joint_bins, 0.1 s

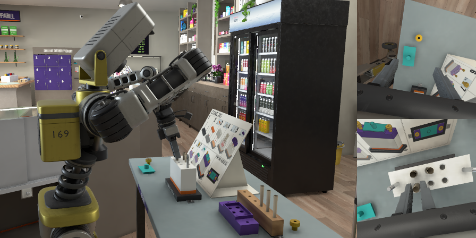R joints 120 -6 -113 104 -80 66 -67, 357 71 134, 28 -6 -96, -16 -99 1, 17. L joints 100 82 -80 114 100 -107 -66, 350 378 222, 0 0 -100, 99 -16 0, 72. Torso joints 424. Base. Camera -147 -1109 479, 39 91 -16, 92 -40 1

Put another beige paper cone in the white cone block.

128 128 128 129 127 128 129 42 128 128 128 128 128 128 128 167 128 128 128 128
